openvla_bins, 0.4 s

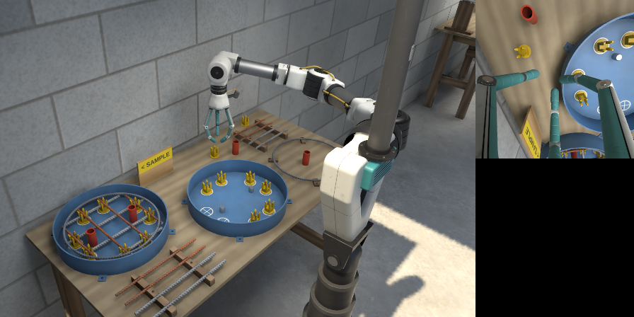R -77 -77 1708, -4 82 57, 10 57 -82, 34, tips 0 -38 199, 14 8 199, -13 8 200. Base. Camera 1073, 4 -82 -57

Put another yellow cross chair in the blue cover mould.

122 129 194 132 46 71 49 128 128 128 128 128 128 128 128 128 128 128 128
